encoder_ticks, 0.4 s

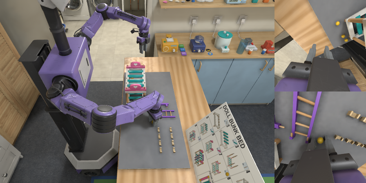R joints 106 40 56 95 -57 -77 41, 526 -200 24, 0 0 -100, 50 -87 0, 33. L joints 133 63 52 106 -39 -105 27, 480 320 190, 0 -1 -100, -66 -75 1, 30. Torso joints 703. Base. Camera 434 -801 926, 0 69 -72, 100 -1 -1
3252,2501,2681,3131,1395,1167,2519,33,3564,2768,2636,3254,1604,857,2359,30,703,0,0,2048

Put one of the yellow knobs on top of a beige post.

3251,2500,2681,3129,1395,1168,2518,0,3564,2768,2636,3254,1604,857,2359,30,703,0,0,2048
